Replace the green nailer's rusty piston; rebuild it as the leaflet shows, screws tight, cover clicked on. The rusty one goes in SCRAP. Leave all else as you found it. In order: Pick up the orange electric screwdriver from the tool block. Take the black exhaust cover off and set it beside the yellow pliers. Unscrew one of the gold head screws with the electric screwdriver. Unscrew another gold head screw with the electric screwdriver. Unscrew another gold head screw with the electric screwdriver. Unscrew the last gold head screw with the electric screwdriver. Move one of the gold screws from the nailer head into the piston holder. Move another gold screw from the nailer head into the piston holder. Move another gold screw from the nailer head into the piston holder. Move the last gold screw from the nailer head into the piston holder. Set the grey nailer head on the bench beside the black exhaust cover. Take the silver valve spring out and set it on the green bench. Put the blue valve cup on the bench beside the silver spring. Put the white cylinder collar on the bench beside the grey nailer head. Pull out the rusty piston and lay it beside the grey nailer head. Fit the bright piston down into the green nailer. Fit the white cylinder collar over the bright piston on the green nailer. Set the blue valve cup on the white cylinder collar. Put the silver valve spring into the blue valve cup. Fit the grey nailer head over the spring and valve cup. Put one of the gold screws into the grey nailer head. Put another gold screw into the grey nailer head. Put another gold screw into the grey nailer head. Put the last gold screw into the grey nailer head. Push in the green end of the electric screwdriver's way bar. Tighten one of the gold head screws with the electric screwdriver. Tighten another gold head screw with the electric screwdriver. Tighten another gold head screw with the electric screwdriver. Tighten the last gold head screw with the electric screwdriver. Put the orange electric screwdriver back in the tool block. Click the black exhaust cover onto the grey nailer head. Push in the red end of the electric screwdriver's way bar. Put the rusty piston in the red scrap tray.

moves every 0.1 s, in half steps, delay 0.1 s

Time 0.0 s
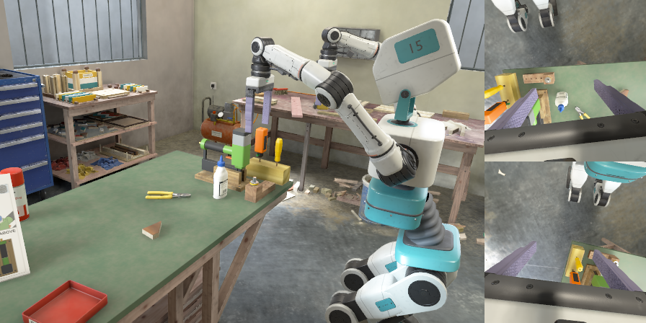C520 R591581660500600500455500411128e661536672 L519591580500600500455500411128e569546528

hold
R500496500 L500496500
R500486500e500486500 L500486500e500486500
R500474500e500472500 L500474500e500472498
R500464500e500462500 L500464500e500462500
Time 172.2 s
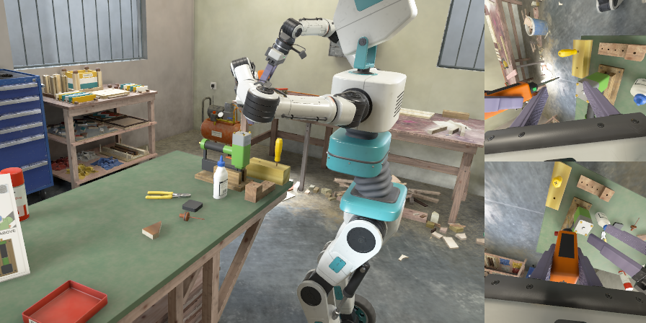C520 R522570650460591513468500405042e604510692 L517590627522572566476569432080e517556511

L434558443480502509500e503502495
L427566442476502510500e500498500
R500498498 L425564443474502511500
R488496486 L427566440474502511500
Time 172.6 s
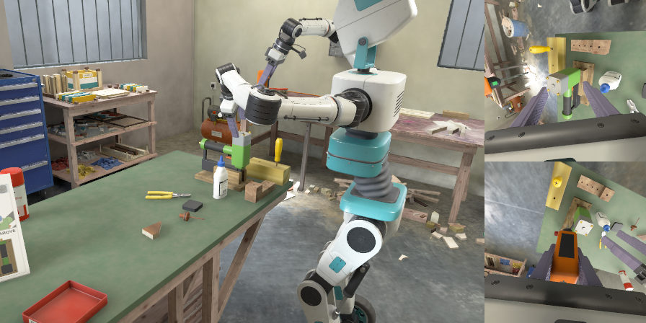C520 R522570650460591513468500405042e604510692 L502603614519583553471556423080e518557509

R474496472 L427564440474502511500
R459496451 L425564441476502510500
R447494437 L425564441476502510500
R442494434e449504428 L424564439474502511500
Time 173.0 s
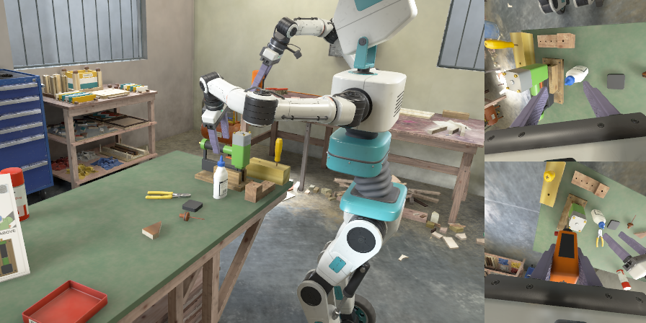C520 R515570642460591514468500405042e599510686 L486617600513592536466539414080e516559511

R447496439e458506432 L427564440474502511500
R465508459e470510456 L428566444476502510500
R482516480 L433568447476502510500
R495512495 L448582458478502510500e489516530
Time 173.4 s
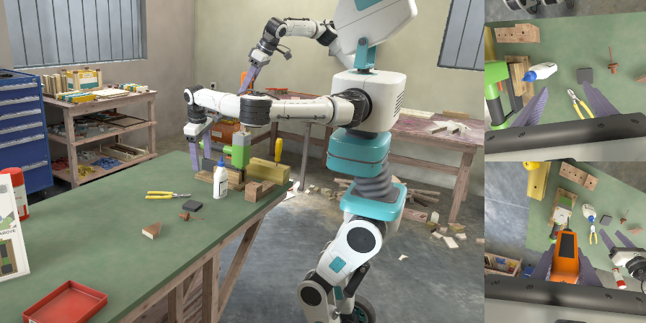C520 R505571631460591514468500405042e589512672 L470632587507598518462519409080e514561517

L466594472480500511500e489520530
L482602486484500510500
L493600496487502507500
L500582498491502504500
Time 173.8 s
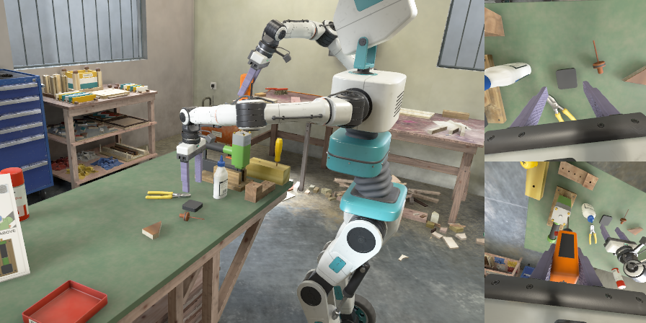C520 R505572631460591513468500405042e588513672 L463653581502600503461504408080e511566524

L500558498
L500530500
hold
hold
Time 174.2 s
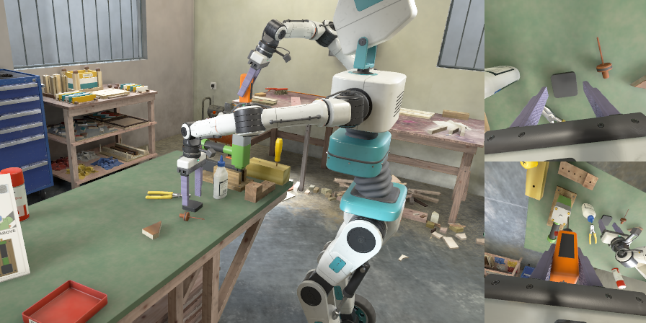C520 R505572631460591513468500405042e588513672 L463664581500600501460501408080e510572528

hold
R501512498
R501526498
R502524500
R502516501
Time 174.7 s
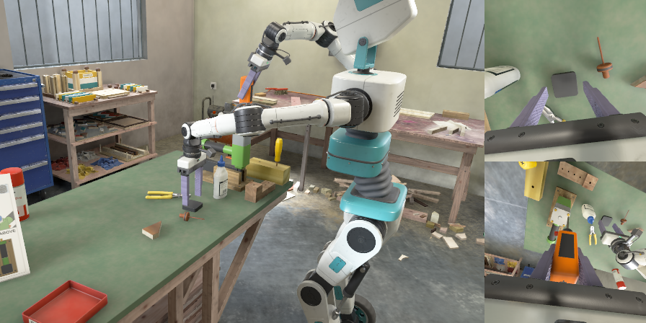C520 R505575631460591513468500405042e588514673 L463664581500600501460501408080e510572528

R500516500
R498520500
L500502500498500500500
R496522501
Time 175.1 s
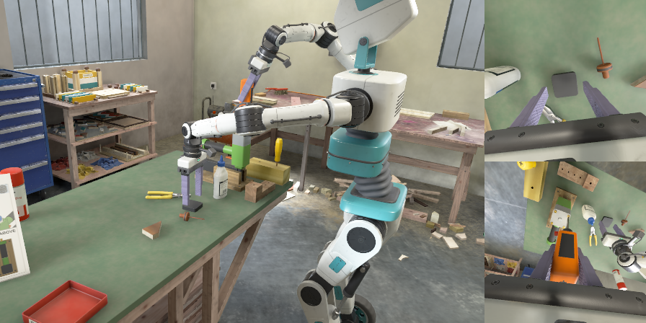C520 R506577631460591513468500405042e587514673 L463663581500600501460500408080e510572528

hold
hold
hold
hold
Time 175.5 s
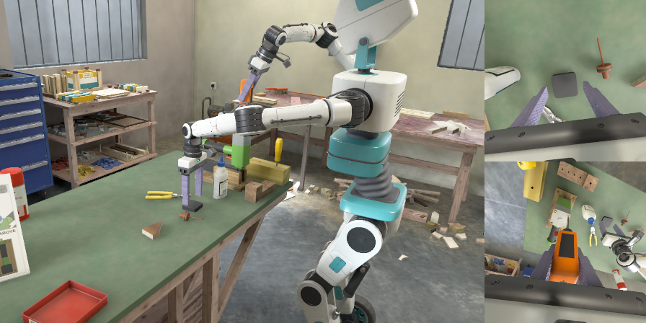C520 R506577631460591513468500405042e587515673 L463663581500600500460500408080e510572528

hold
hold
hold
hold
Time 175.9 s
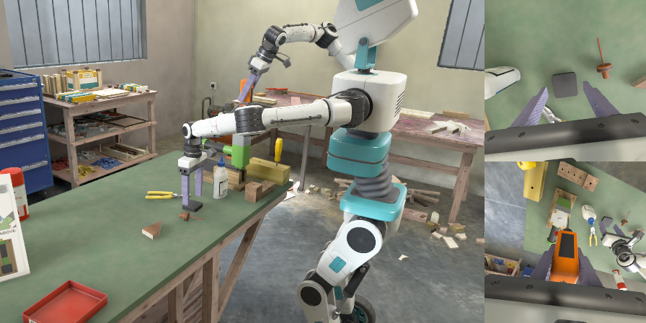C520 R505577631460591513468500405042e587515673 L463663581500600500460500408080e510572528

hold
hold
hold
hold
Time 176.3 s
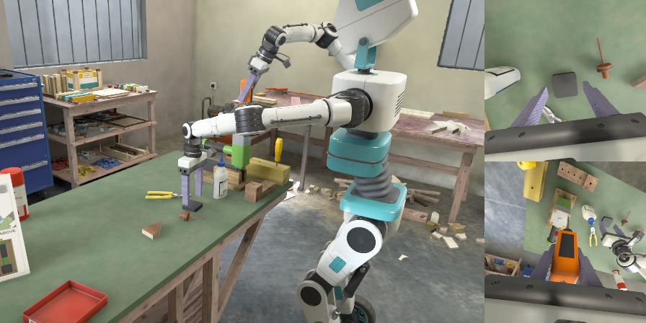C520 R505577631460591513468500405042e587515673 L463663581500600500460500408080e510572528

L498502500
hold
hold
hold
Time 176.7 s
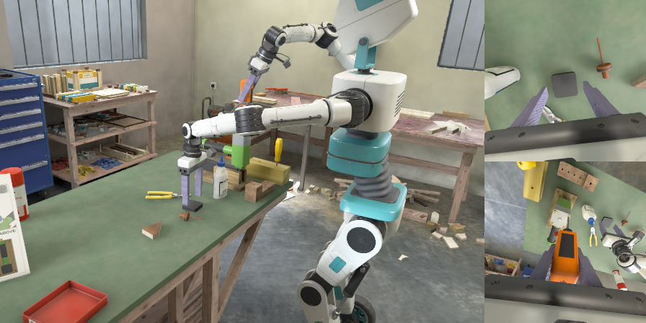C520 R505578631460591513468500405042e587515673 L463663581500600500460500408080e510572528

hold
hold
hold
hold
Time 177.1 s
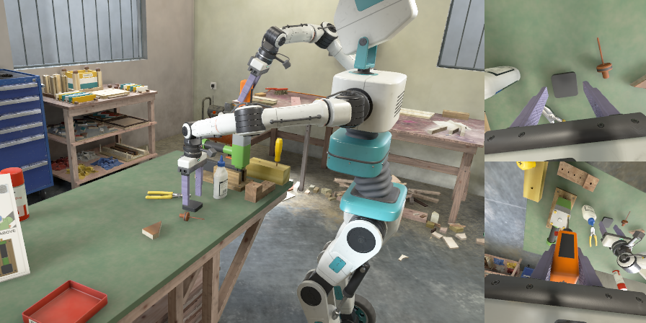C520 R505578631460591513468500405042e587515673 L463663581500600500460500408080e510572528

hold
hold
hold
hold
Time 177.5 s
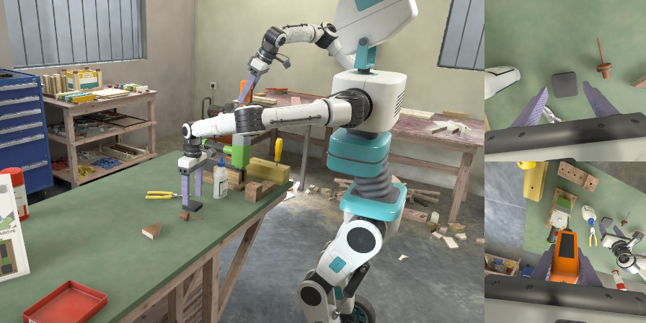C520 R505578631460591513468500405042e587515674 L463663581500600500460500408080e510572528

hold
hold
hold
hold
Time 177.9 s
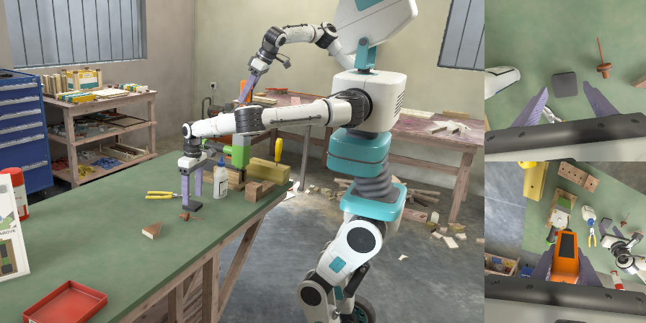C520 R505578631460591513469500405042e587515674 L463663581500600500460500408080e510572528

R500494500
R500478500
R500468500e507486488
R500460506
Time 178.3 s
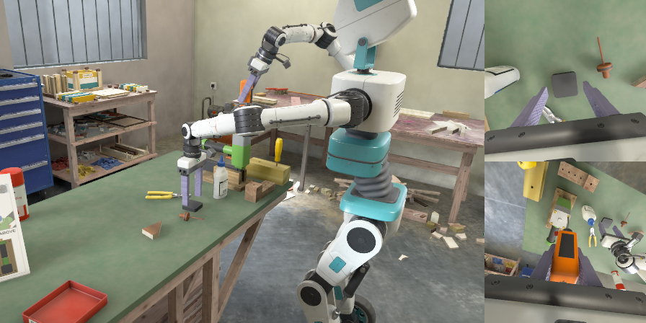C520 R505578631460591513469500405042e587514673 L463664581500600500460500408080e510572528

R492456541
R485460578
R488512573
R489524552
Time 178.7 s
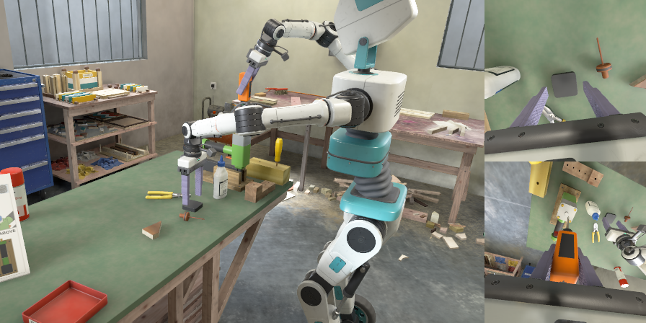C520 R503572639460590513468499405042e589514677 L463663581500600500460500408080e510571528

R497514521
hold
R502498500
hold
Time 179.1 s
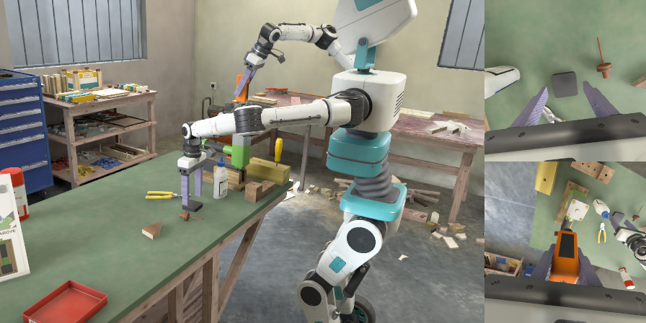C520 R502575646460591513468500405042e589516682 L463663581500600500460500408080e510572528

hold
R502502500
R502504500
R500508500
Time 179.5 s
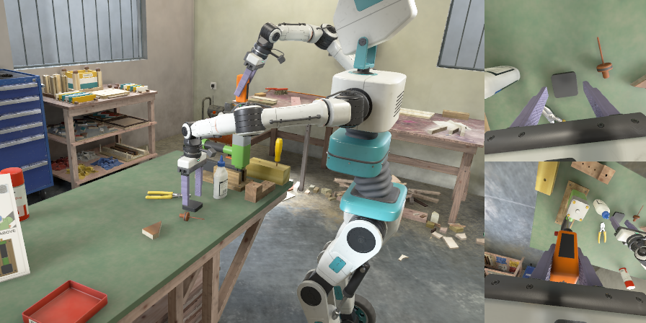C520 R502575646460591513468500405042e589516682 L463664581500600500460500408080e510572528

R500512500e500498498
R500516500
R498520500
hold
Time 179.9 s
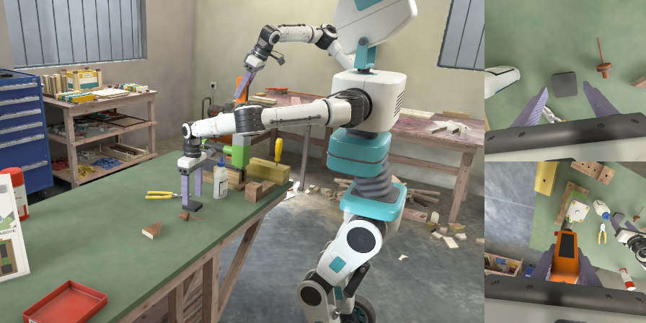C520 R502577646460591513468500405042e589516682 L463663581500600500460500408080e510571528

hold
hold
R498522500
hold
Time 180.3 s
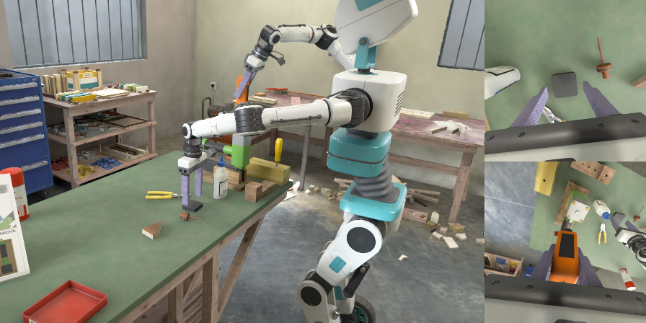C520 R502577646460591513468500405042e589516682 L463663581500600500460500408080e510572528

hold
hold
hold
hold
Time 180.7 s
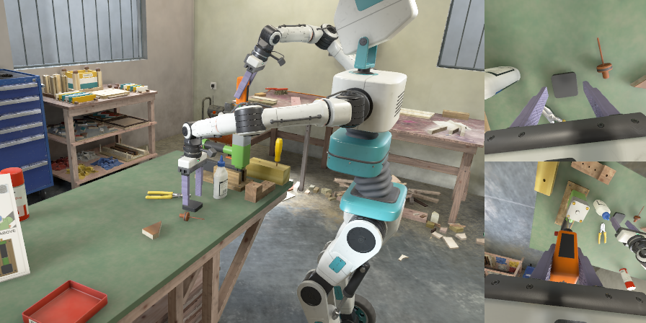C520 R502577646460591513468500405042e589516682 L463663581500600500460500408080e510572528

hold
hold
hold
hold
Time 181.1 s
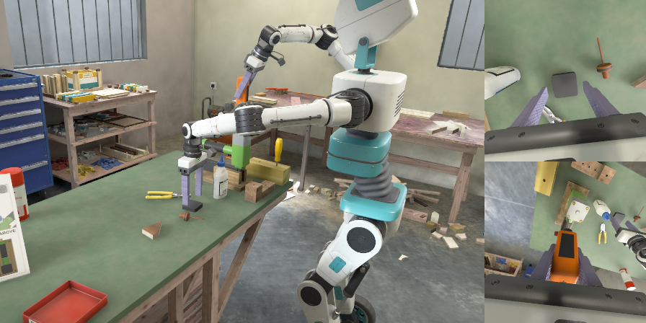C520 R502577646460591513468500405042e589516682 L463663581500600500460500408080e510572528

hold
hold
hold
hold
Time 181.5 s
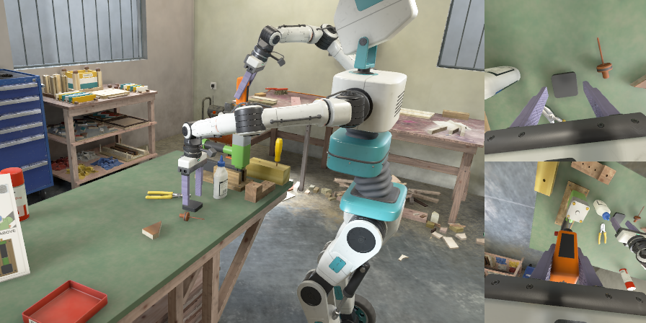C520 R502578646460591513468500405042e589517682 L463663581500600500460500408080e510572528

hold
hold
hold
hold
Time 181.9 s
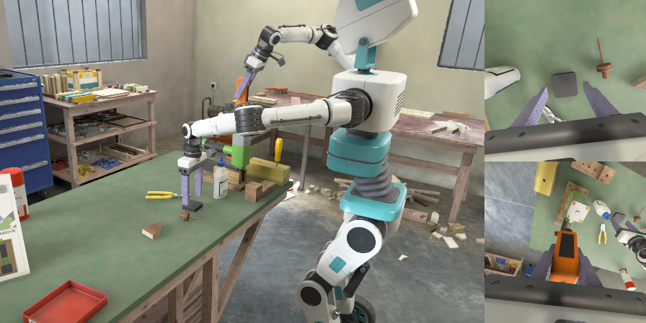C520 R502578646460591513468500405042e589517682 L463663581500600500460500408080e510572528

hold
hold
hold
hold
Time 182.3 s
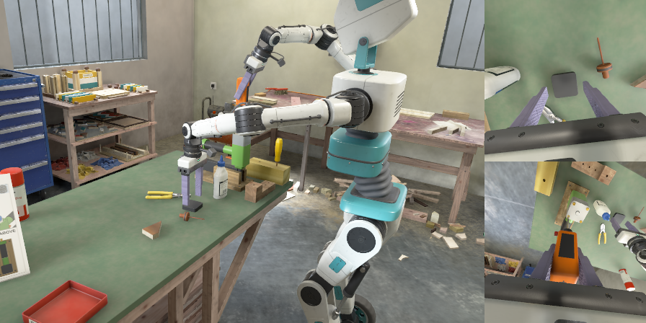C520 R502578646460591513468500405042e589517682 L463663581500600500460500408080e510572528

hold
hold
hold
hold
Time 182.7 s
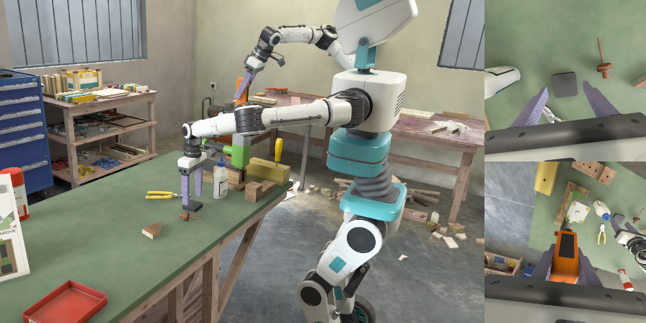C520 R502578646460591513470500405042e589517682 L463663581500600500460500408080e510572528

hold
R499494502
R500478502
R500468502
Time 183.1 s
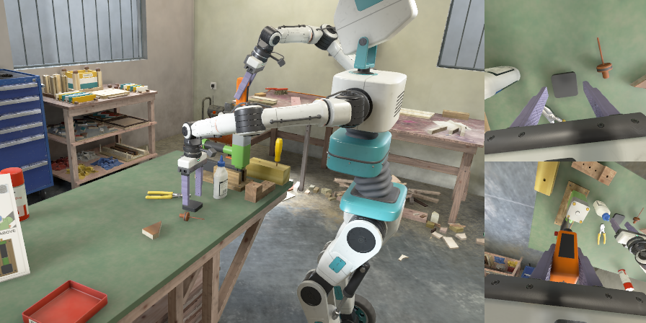C520 R502578646460591513469500405042e589517682 L463664581500600500460500408080e510572528

R499460496
R485456473
R472458447
R470464440e480494447
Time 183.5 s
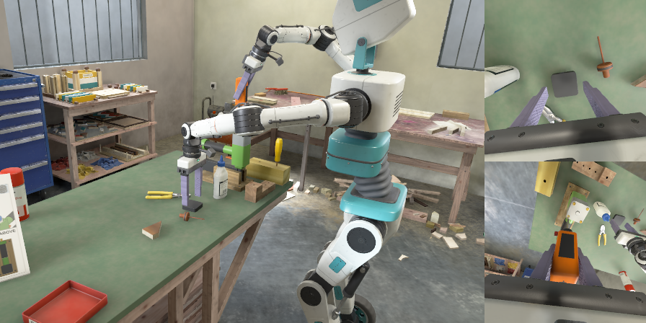C520 R500578646463592514469502405042e587518679 L463664582500600500460500408080e510572528

R473470443e496492476
R494504477e499500502
R498514500
hold
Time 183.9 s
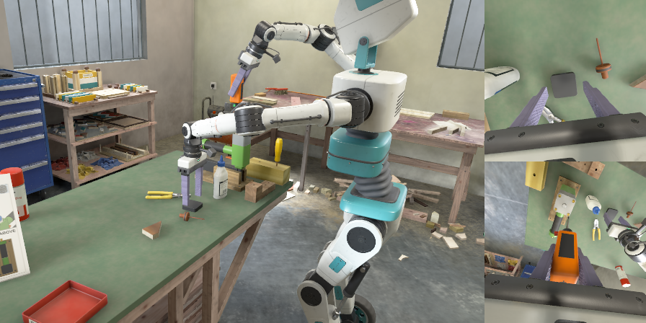C520 R496574636459590514467500405042e584517671 L463663581500600500460500408080e510571528

hold
hold
hold
hold
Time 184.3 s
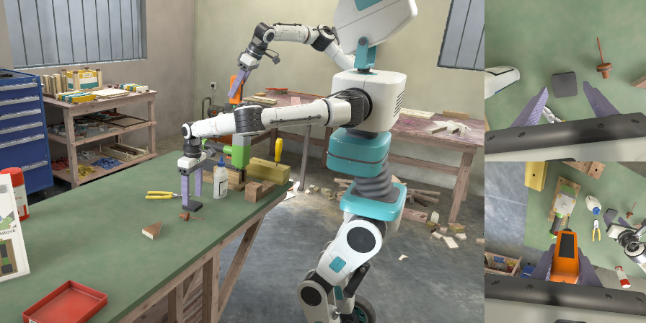C520 R496575637460591513468500405042e584518672 L463664581500600500460500408080e510571528

R502500500
hold
hold
hold
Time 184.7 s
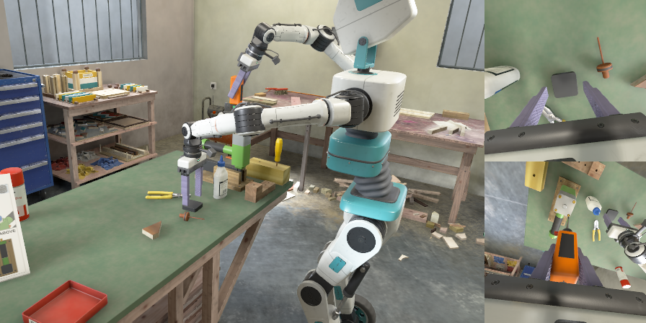C520 R496575637460591513468500405042e584518672 L463664581500600500460500408080e510571528

R502500500
R502504500
R502508500
R502512500
R500516500
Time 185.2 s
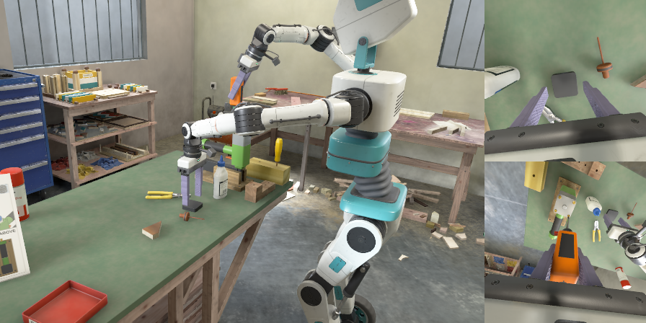C520 R496577637460591513468500405042e584518672 L463664581500600500460500408080e510571528

R500520500
R498522500
hold
hold
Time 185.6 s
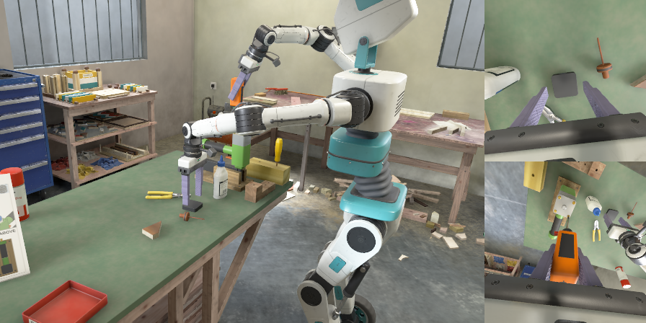C520 R496577637459590513468499405042e583518673 L463663581500600500460500408080e510571528

R498522500
hold
hold
hold
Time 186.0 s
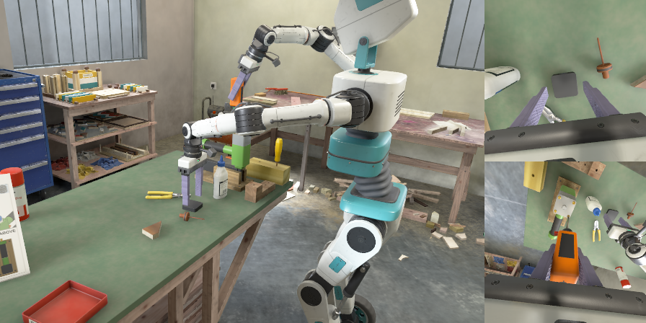C520 R496577637459590513468499405042e583518673 L463663581500600500460500408080e510571528

hold
hold
hold
hold
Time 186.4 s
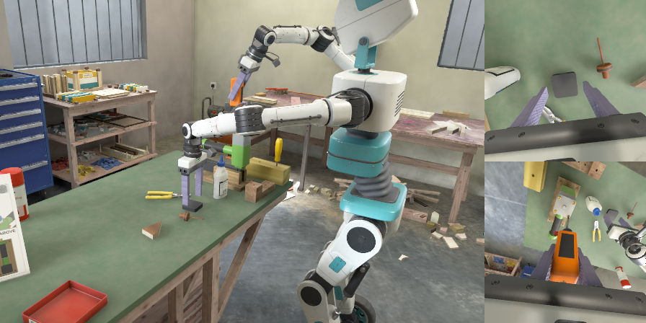C520 R496577637459590513468499405042e583518673 L463663581500600500460500408080e510571528

hold
hold
hold
hold
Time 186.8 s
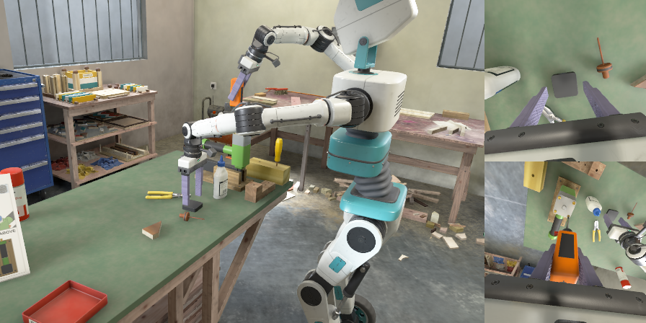C520 R496578637459590513468499405042e583518673 L463663581500600500460500408080e510571528

hold
hold
hold
hold
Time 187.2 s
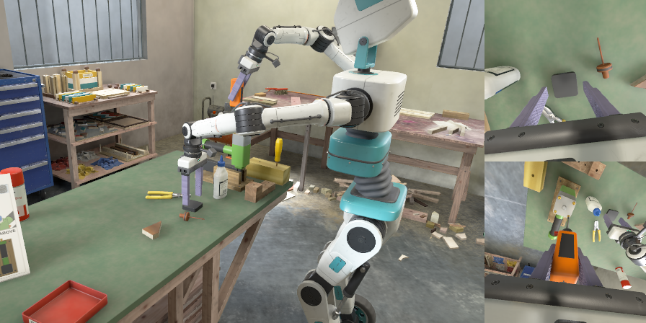C520 R496578637460590513468499405042e583519673 L463663581500600500460500408080e510571528

hold
hold
hold
hold
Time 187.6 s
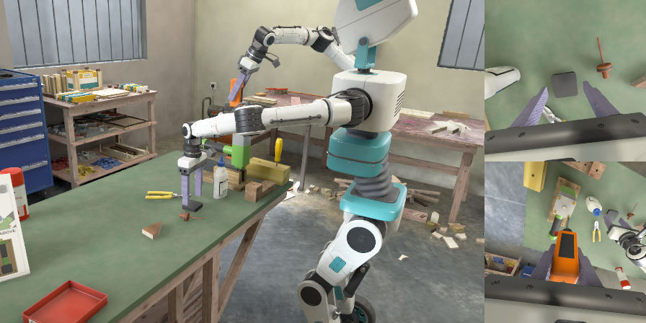C520 R496578637459590513468499405042e583519673 L463663581500600500460500408080e510571528

hold
hold
hold
hold
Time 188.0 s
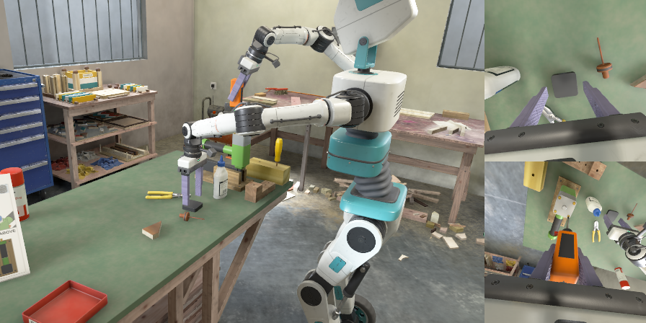C520 R496578637459590513469500405042e583519673 L463663581500600500460500408080e510571528

hold
hold
hold
R500496502
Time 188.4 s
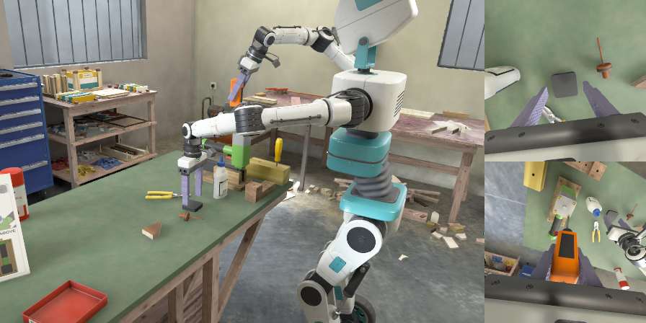C520 R496578637459590513469500405042e583519673 L463663581500600500460500408080e510571528

R502480500
R502468500
R511460501
R546458511e532468519
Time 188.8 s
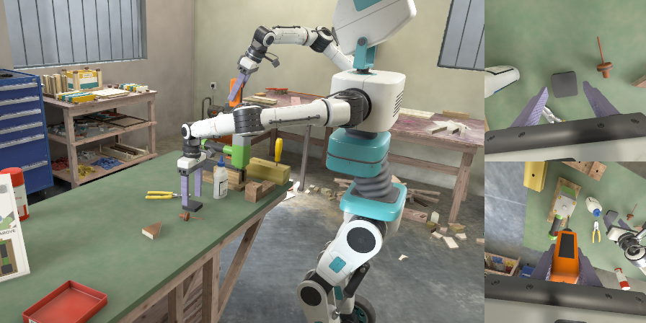C520 R496578637460591513469500405042e583519673 L463664581500600500460500408080e510572528

R583458518e554456540
R584496514e543472541
R551522512e529490532
R524520506e512498515
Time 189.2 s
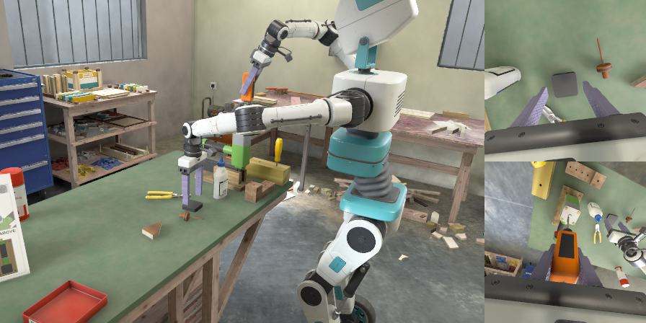C520 R508573640458590514468499405042e592512680 L463663581500600500460500408080e510571528

hold
hold
hold
hold
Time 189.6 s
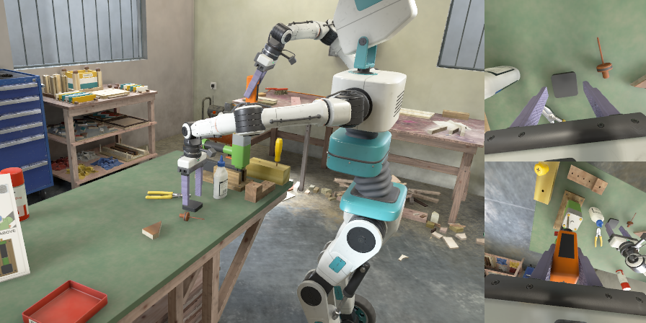C520 R511575641460591514468500405042e594512682 L463663581500600500460500408080e510571528

hold
R502502500 L502512500
R501506498 L502526500
R500510500 L502534500
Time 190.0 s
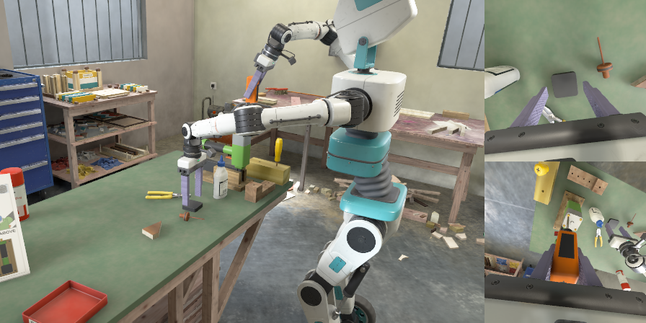C520 R511576641460591513468500405042e594512682 L463664581500600500460500408080e510572528

R500512500 L500530502
R500514500 L500518500
R500520500
L500500500
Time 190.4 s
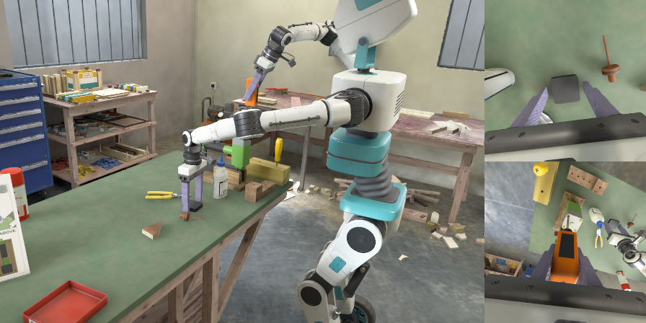C520 R511577640460591513468500405042e593512683 L463670581500600500460500408080e510575530

R498522500
hold
hold
hold
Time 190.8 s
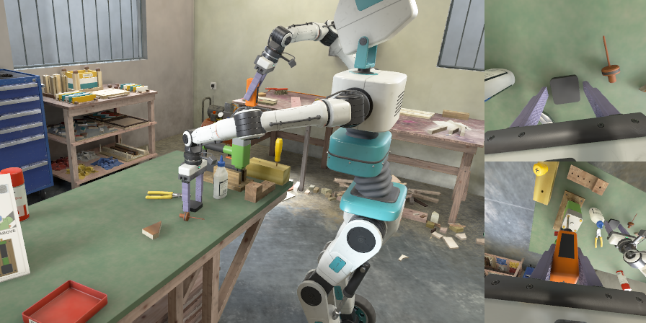C520 R511577640460590514468500405042e593513683 L464670581500600500460500408080e510575530

hold
L498502500
L496502501
hold
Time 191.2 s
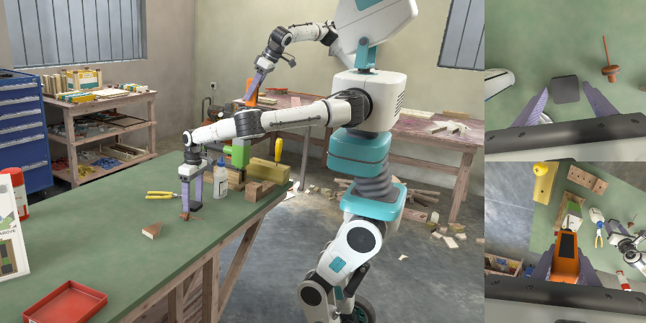C520 R511578640460590514468500405042e593513683 L464670581500600500460500408080e510575530

hold
hold
hold
hold
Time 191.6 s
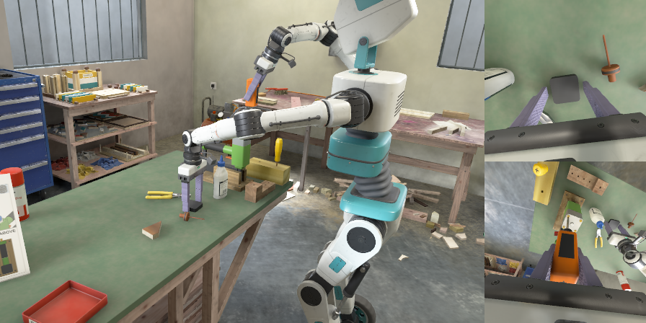C520 R511578640460590514468500405042e593513683 L463670581500600500460500408080e510575530

L500502500500500500467
hold
hold
hold
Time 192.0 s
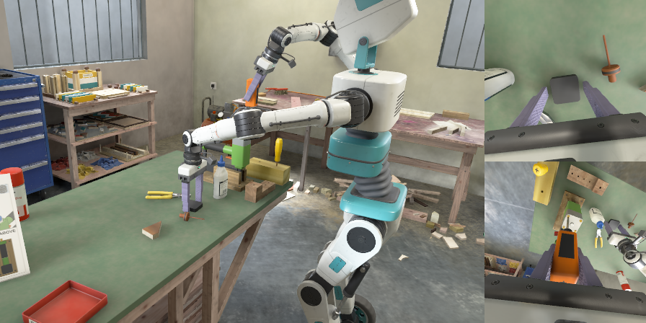C520 R511578640460590514468500405042e593513683 L463671581500600500460500408061e510575530

hold
hold
L498498500500500500490
L498484500
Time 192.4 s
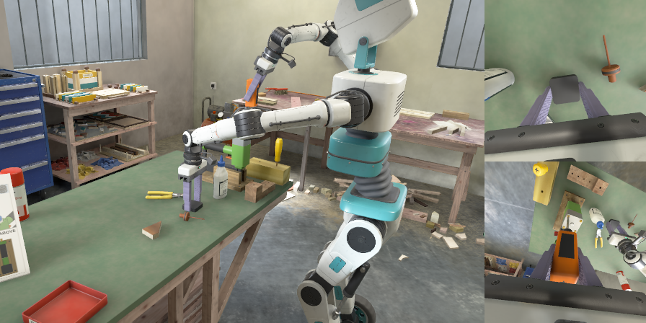C520 R511578640460590514468500405042e593513683 L463671581500600500460500408058e510575530

L500466502
L509440502500502500500
L519420501500504498500
L532412504500504498500
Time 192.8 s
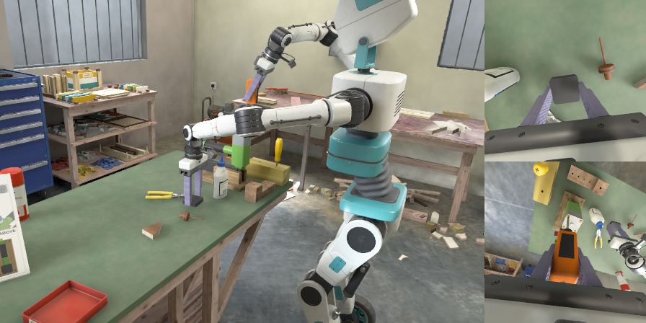C520 R511578640460590513469500405042e593513683 L465660582499600500459500409058e511569525

L541412506500504498500e506456467
L543412506500506498500e510454473
L544412503500506498500
L544412503500504498500
